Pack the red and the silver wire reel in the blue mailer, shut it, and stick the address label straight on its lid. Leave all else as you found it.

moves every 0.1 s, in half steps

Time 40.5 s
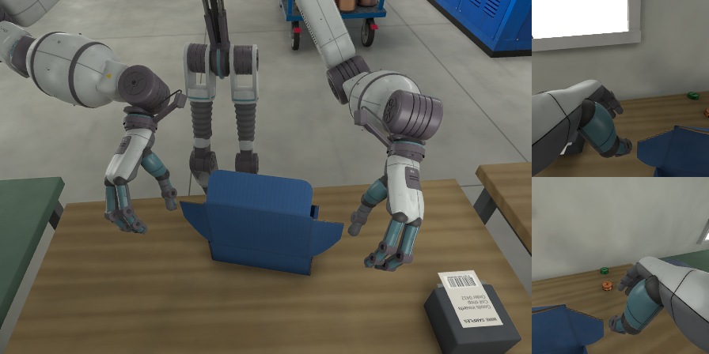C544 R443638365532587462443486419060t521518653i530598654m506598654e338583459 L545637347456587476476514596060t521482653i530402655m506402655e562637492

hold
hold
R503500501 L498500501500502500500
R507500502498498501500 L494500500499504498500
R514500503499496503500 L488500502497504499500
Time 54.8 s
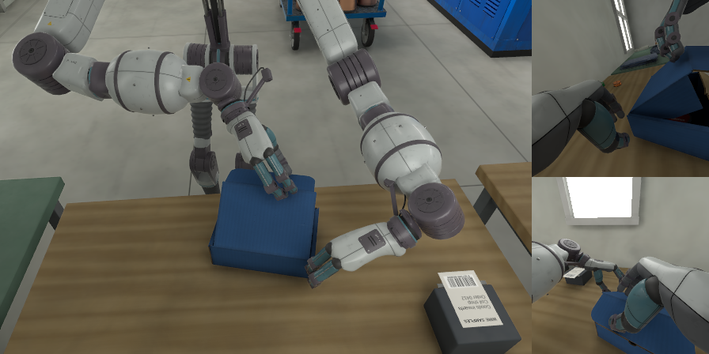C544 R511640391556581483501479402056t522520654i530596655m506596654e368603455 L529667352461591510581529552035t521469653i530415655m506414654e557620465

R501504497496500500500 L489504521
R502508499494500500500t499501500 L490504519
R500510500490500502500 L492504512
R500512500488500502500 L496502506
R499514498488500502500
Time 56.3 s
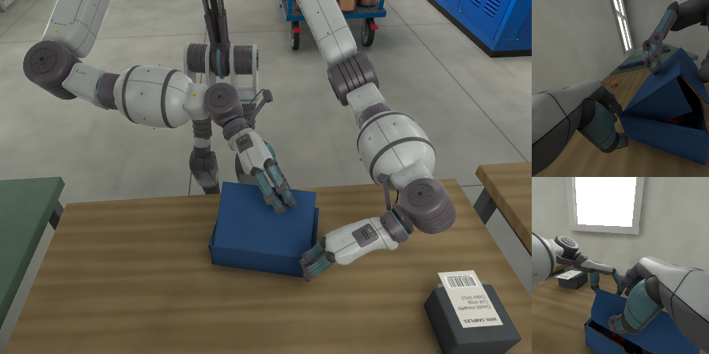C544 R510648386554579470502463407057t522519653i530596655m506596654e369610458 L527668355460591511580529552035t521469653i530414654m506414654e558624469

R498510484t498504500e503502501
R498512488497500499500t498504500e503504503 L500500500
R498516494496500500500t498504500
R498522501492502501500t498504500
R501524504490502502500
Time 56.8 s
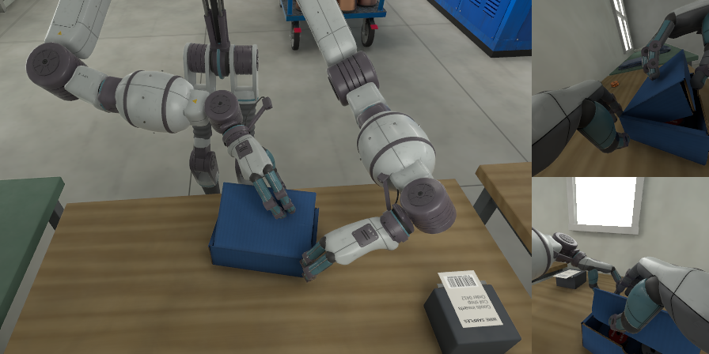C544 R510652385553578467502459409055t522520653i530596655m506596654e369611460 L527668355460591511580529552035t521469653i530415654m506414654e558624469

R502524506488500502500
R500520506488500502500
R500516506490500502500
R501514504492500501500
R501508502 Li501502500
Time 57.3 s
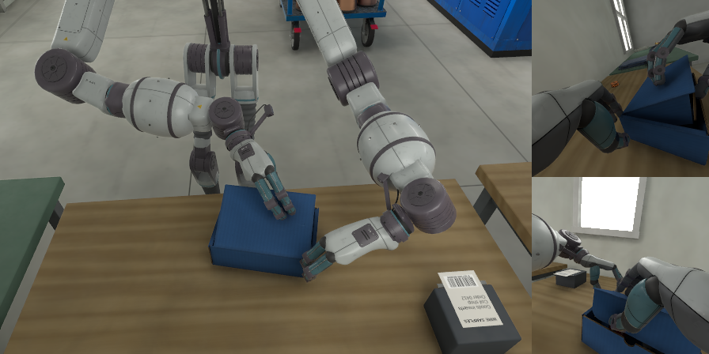C544 R510655387552576461503452412054t521521653i530596655m506596654e370617463 L527668355460591510580529552035t521469653i530415654m506414654e558624469

R500508500e501502502
R499504498498502501500e502500499
R499502498e502500499
hold
Rt498502499
Rt498500499i500502499m500501500 L500500500i500502500
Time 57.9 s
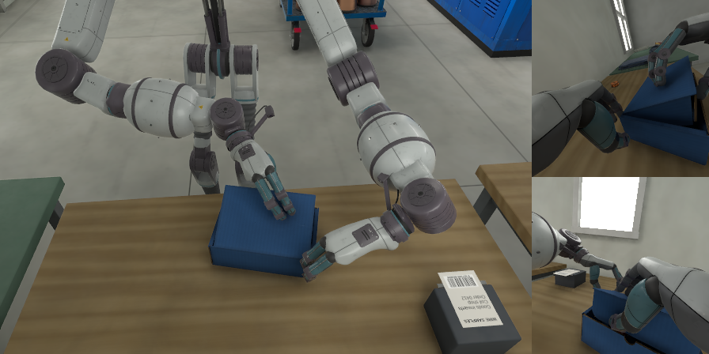C544 R510656387552576460503452412055t521521653i530596655m506596654e371617464 L527668355460591510580529552035t521469653i530415655m506414654e558624469

R500502500t498495500i500505500m500505501 L504498494500500500500
R501504502t498491500i500508500m500508500 L511496489497498499500t500499500m500501500
R500506506t498491500 L524494485496492500500t500496500i500501500m500505500
R499508509502500499500t499493500i500504500 L534492483492486501500
R500506513504498499500t501497500m500501500 L543490490487478500500t500499500i500502500m499500500
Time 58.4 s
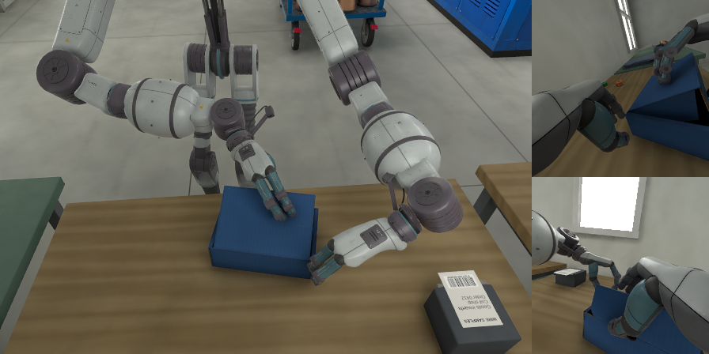C544 R510657388552576460502452412073t520511653i530603655m506605654e370618464 L531666352460591506578531555029t522467653i530416655m506418654e559623470

R502506512504498499500 L547490499483474500500t500494499i499507499m500501500
R502506512506500500500 L552490506481470501500t499500500i500502500m500501500
R502506510510500498500t500502500i500499500m500499500 L550490509482468503500t500498500i500502500m500501500
R500504506514500497500t500508500i500496500m500496500 L551490511482468503500t501490498i500507498m500504499
R500504504518500497500e497482486 L551490511481470501500t501500500i500501500m500501500
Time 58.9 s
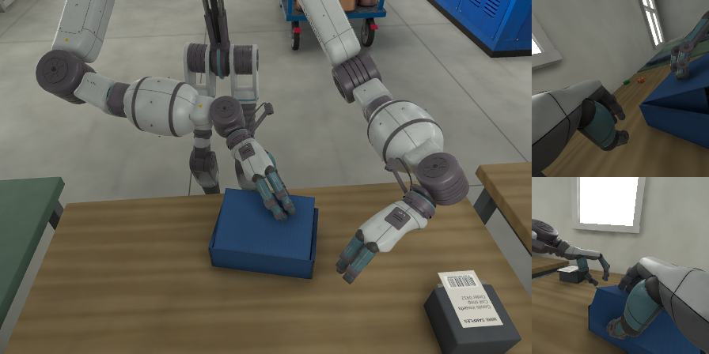C544 R510658391553578466502459409075t521510653i530603655m506609655e370618465 L545664352461590481561541568021t522462653i530422654m506419654e565632487

R501502502518500497500 L553488510479470501500t500502500i500498500
R501502502518500497500 L554490512479468501500t499505501
R501504504518500497500 L556492513481468501500
R501502502516500498500 L555490511481468501500
R501504502515500499500t500496500i500504500 L555488509481470501500
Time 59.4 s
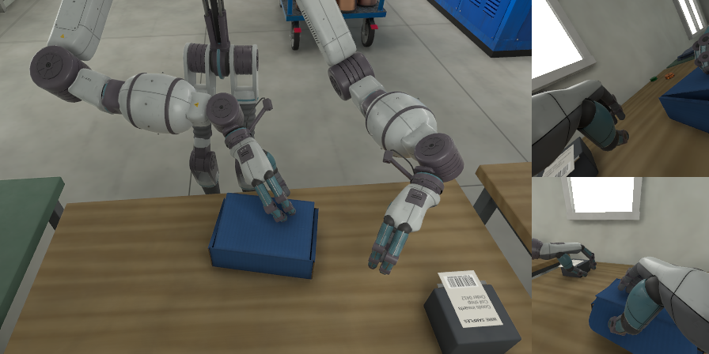C544 R510658392555580478501473404067t521516653i530600655m506607655e369614461 L560660354469584456539554575024t521464653i530420654m506420654e565641503

R501508502512500498500m500496500 L555494511481470501500
R500508500510500498500t500496500e498488490 L557492510481468501500
R499508498510500498500m499496499e498488490 L559494510481468501500e463530537
R499506498m499496499 L561494509480468499500e459528528
R500510500504500500500 L563498508480468499500
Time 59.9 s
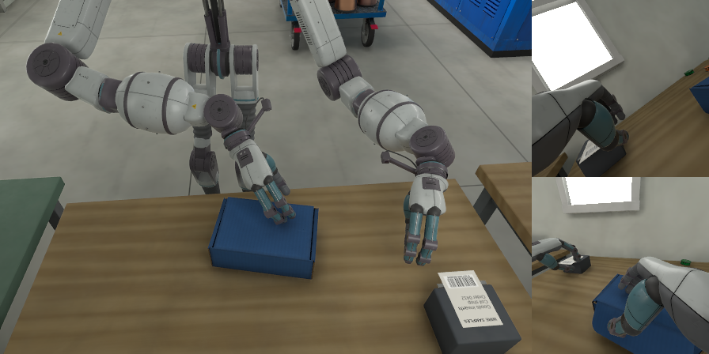C544 R510660392557581485501481402072t521512653i530604655m506605654e369612460 L576658356483575436518566573024t521464653i530420654m506420654e558648514

R501512502 L565502508481468501500
R501514502m499496500 L566508505481470501500
R499514503 L561510503483472500500
R500514500504500500500 L551512500487474500500
R500514500m498495501 L537510497491482499500
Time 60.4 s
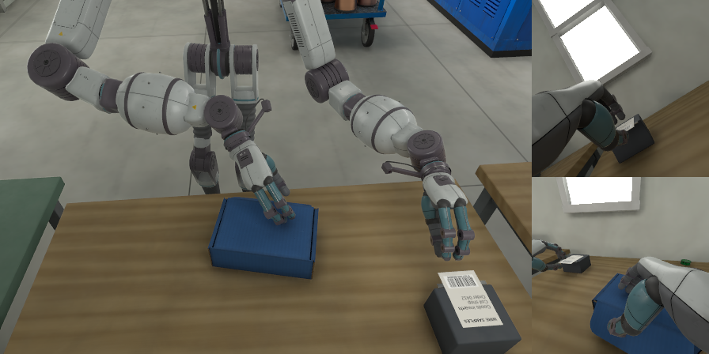C544 R510661392556581485501481402072t521512653i530604655m507605654e369612460 L593658357501564423499577564024t521464653i530420654m506420654e549653517

L525510497494488500500
R501514502
Rm497495501
hold
hold
R500516500m497494501
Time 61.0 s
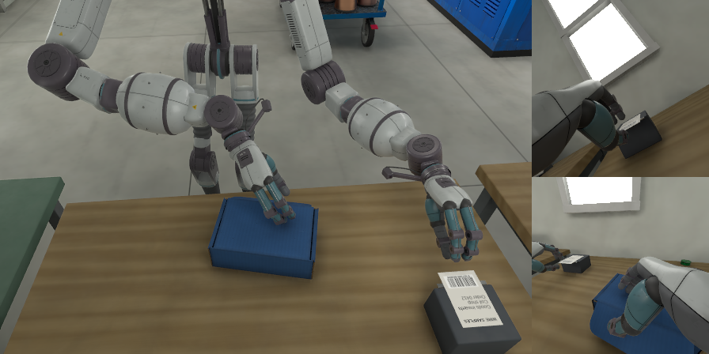C544 R510661392556581484501480402072t521512653i530604655m506605654e369612460 L596659357505562422496579562024t521464653i530420654m506420654e546653516

hold
L500500496
R500516500506500500500m497494501 L502500493
hold
hold
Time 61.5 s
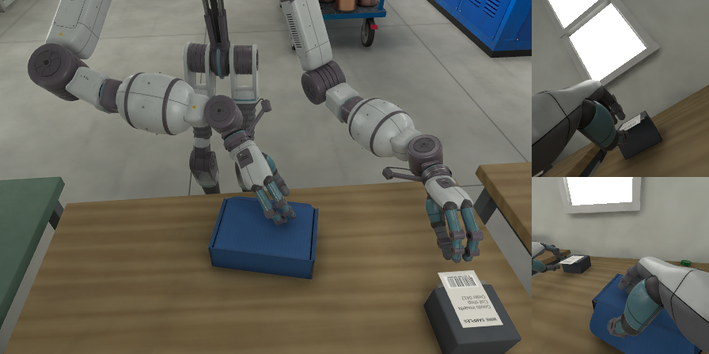C544 R510660392556581484501480402072t521512653i530604655m506605655e369612460 L596659356505562422496579562024t521464653i530420654m506420654e547653515

hold
hold
R500514500t500504500i500497500m499494500 L495500498502502499500t500504500i500496500m500496500
R500512500t500505500i500495500m500494500 L488498496504508499500t500505500i500495500m500495500
R500506500t500505500 L477494496508516499500
R500498500504500500500t500504500i500495500m499495500 L466492496513522500500
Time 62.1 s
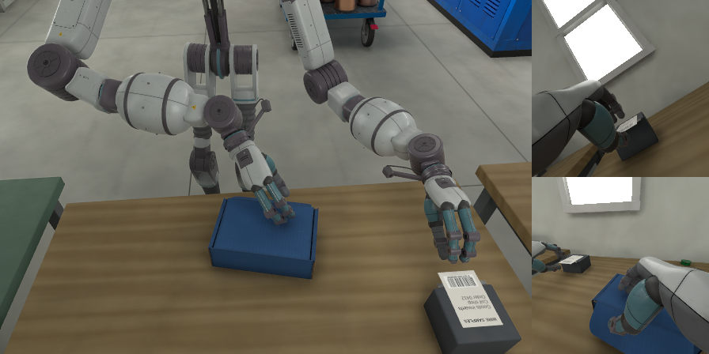C544 R510660392556581485501481402066t521516653i530600655m507604655e369612460 L593659356501564423500577564032t521468653i530415654m506416654e549652516

R502490499502500499500t500504500i500496500 L457492495517526500500m500499500
R502482499500500500500m499495500 L450496493519532499500
R499478498t500499500i500499500m500499500e498486490 L448498492519534499500
R499480496500500500500t500505499i500496499m500497499e498484490 L445502491520534501500e538472471
R499484498498500501500t501514499i500490499m500494499e497488493 L445506491522534500500
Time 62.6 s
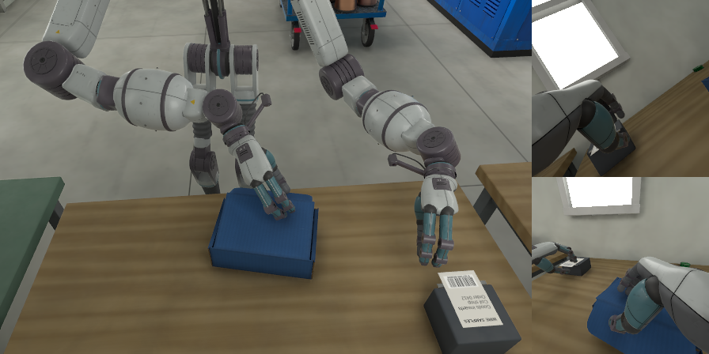C544 R510656392556581484501480402058t521520653i530595654m506600655e369610459 L580658355483575437519566573034t521469653i530415654m506415654e561646512

R501480497t502523496i500485497m500491498 L444506487521534499500
R501480497t500496501i500504501m500498501 L444510487521534499500
R501480497498500501500t499488501m500501501 L442512488520534501500
R499480498t498482502 L441514486520532501500
R499482498498500501500t498488501 L441516484522532500500
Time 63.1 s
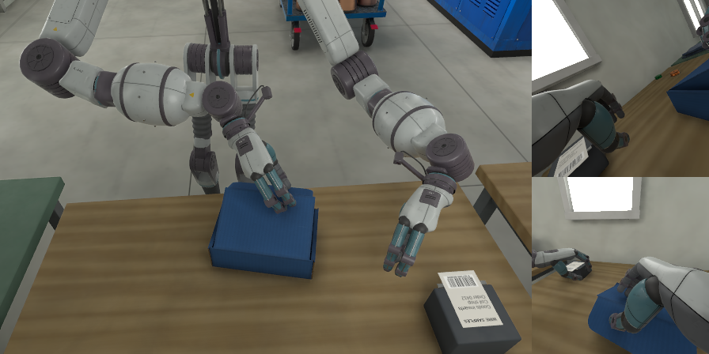C544 R510650391556581483501478402054t522520653i530595655m506595655e368608457 L564661352468585458542552574034t521469653i530415654m506415654e567638500

R499480496497500499500t499497500 L439514485521534499500
R499480498497500499500t500502500 L439512485521534499500
R500480500t500505500e497488493 L434514484521534499500
R501480497498500501500t500504500 L434512484519532499500
R500480496 L432510485519532499500
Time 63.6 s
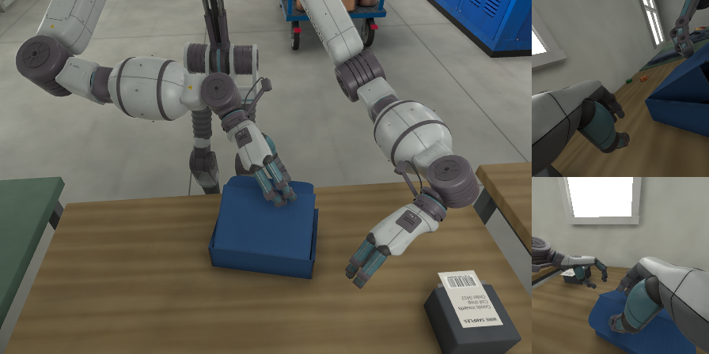C544 R510645390556581481501476403056t521519654i530596655m506595655e368605456 L547665350461591485564539566034t521469653i530415654m506415654e566628481

R499482498498500501500 L430510486521532499500
R500482500 L437506485519530499500
R500486500498500501500 L446504488517524500500
R500490500 L459504492513518500500
R500492500 L474502495506512500500
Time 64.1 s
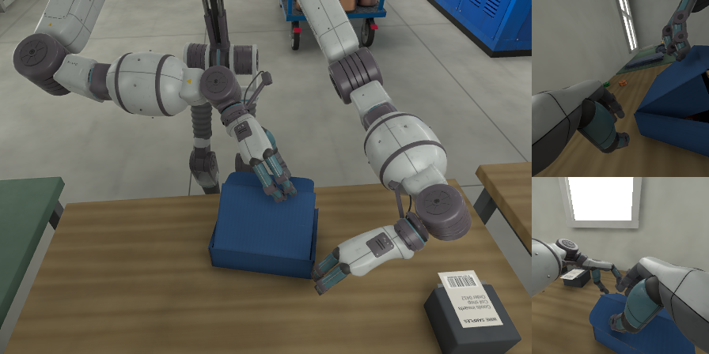C544 R510641390555581480501475403055t521520654i530596655m506595655e368604455 L531666347460591508579530553034t521469653i530415654m506415654e557617462

L489500498502506499500
hold
hold
hold
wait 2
L501502502
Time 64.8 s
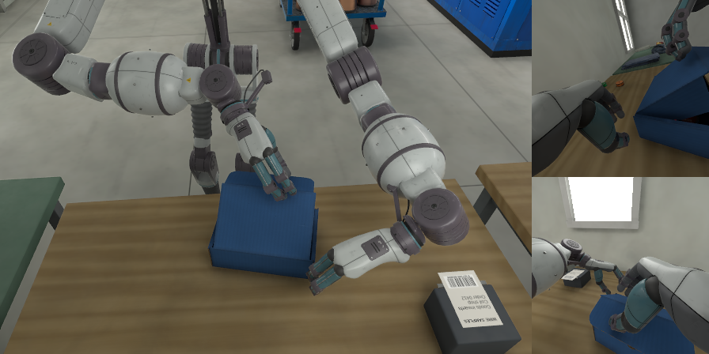C544 R510640390555581480501475403055t521520654i530596655m506595655e367604455 L530666347461591510581529552034t521469653i530415654m506415654e556616460

L500504504
hold
hold
hold
R501502502 L499502503
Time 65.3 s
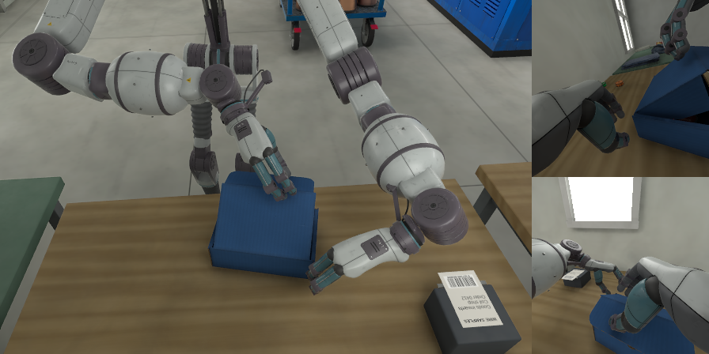C544 R510640390555581480501475403055t521520654i530596655m506595655e367604455 L530667348461591510581529552034t521469653i530415654m506415654e556617461

R501506504 L498502507
R503510507498498501500 L497504514500498500500
R502514510e497502503 L495504521
R502520510497498499500 L492506524500498500500
R502522510497498499500 L491502522500498500500
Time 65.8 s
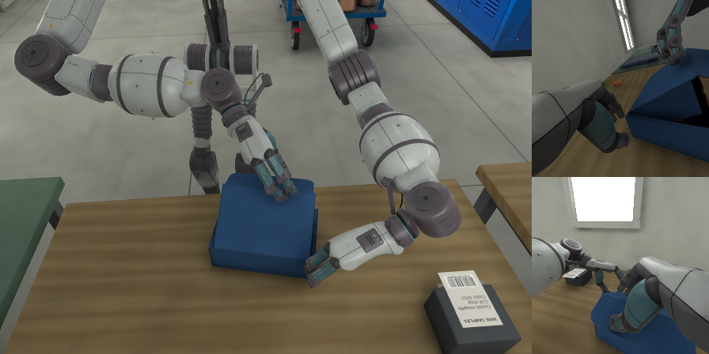C544 R511643392556581479503473404055t521520654i530596655m506595655e367605456 L528667352461591509580529553034t521469653i530415654m506415654e558621466

R500526506496498501500 L492506518
R500522500492500501500 L493504511
R500518494490500502500 L498502505
R499514492490500502500 L500502504
R500506487490500502500 L499502503
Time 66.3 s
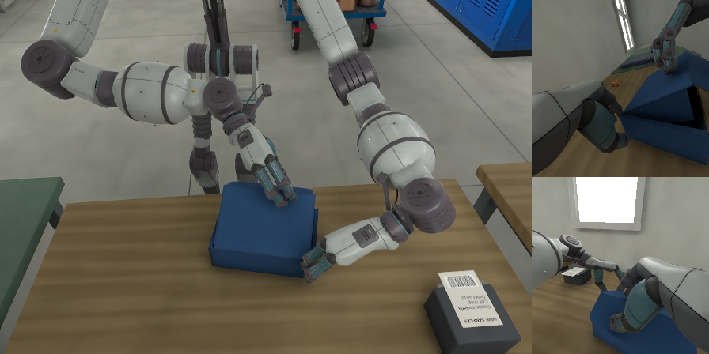C544 R510648391554580474504467406056t521520654i530596655m506595655e368609459 L527668355461591509580529553034t521469653i530415654m506415654e559624470

R498502484492500501500e502500499
R498498484494500500500e501498497
R496498484494500500500t500501499e500498500
R498500490
R499498492
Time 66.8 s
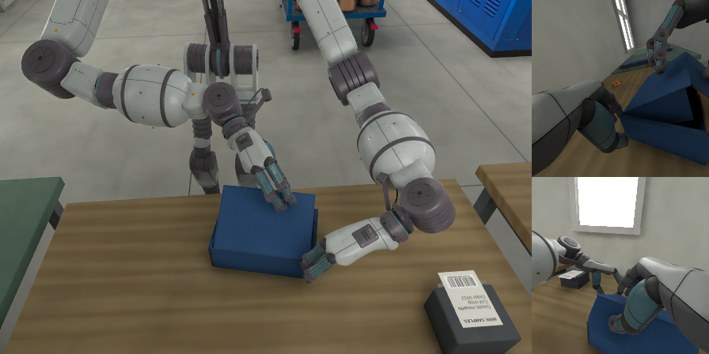C544 R510647388554579470504462407057t522518653i530596655m506595655e368609459 L527668355461591510580529553034t521469653i530414654m506415654e558624470

R499500496498500501500t499503500
Rt499504500 Li500501500
hold
Rt498504500
hold
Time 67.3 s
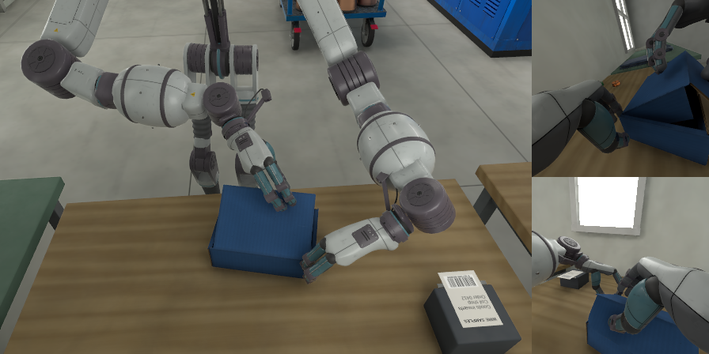C544 R510647387554579470504462408056t522519653i530596655m506595655e368609459 L527668355461591510580529553034t521469653i530414654m506415654e558624470

Rt498504500
Li500501500
hold
hold
Rt497503499 Li500502500
R501500497
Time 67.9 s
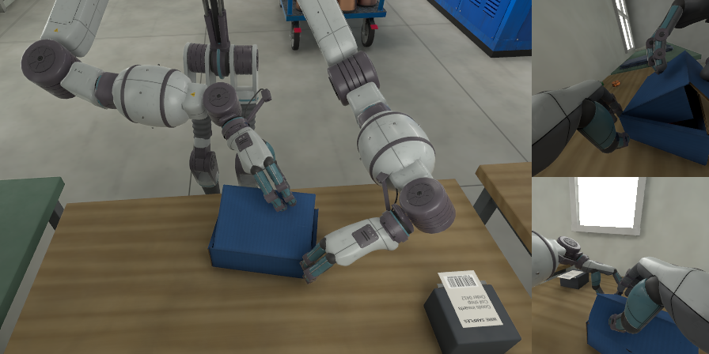C544 R510647387554579470504462408055t522520653i530596655m506595655e368609459 L527668355461591510580529553034t521469653i530415655m506415654e558624470

R500500496t497503499
R499500492 Li501502500
R496500491
R498502490500502500500
R498504488t499503500
